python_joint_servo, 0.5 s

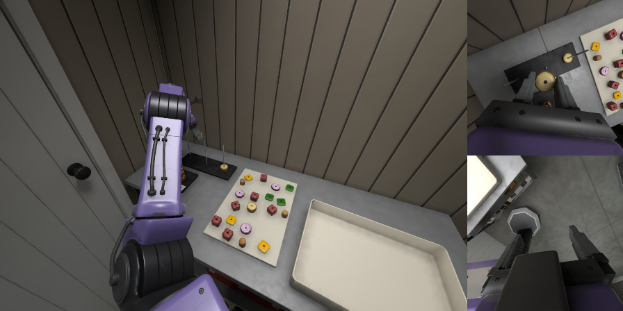R joints 170 74 46 105 43 164 135, 373 -403 356, 0 0 -100, 0 -100 0, 94. L joints 145 42 -61 55 62 -83 121, 384 765 205, 38 -2 -92, -6 -100 0, 39. Torso joints 748. Base. Head 55 36. Camera 100 71 619, 47 66 -59, 82 -58 0
right.servo_j([2.965, 1.300, 0.795, 1.825, 0.742, 2.857, 2.355])
right.gripper.move(0.094)
left.servo_j([2.528, 0.725, -1.069, 0.957, 1.077, -1.457, 2.118])
left.gripper.move(0.039)
torso.move(0.748)
base.move(0.000, 0.000, 0.000)
head.move(0.957, 0.632)

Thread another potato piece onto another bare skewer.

right.servo_j([2.967, 1.301, 0.793, 1.826, 0.741, 2.858, 2.354])
left.servo_j([2.454, 0.746, -0.998, 0.872, 1.077, -1.465, 2.179])
left.gripper.move(0.036)
head.move(0.955, 0.631)
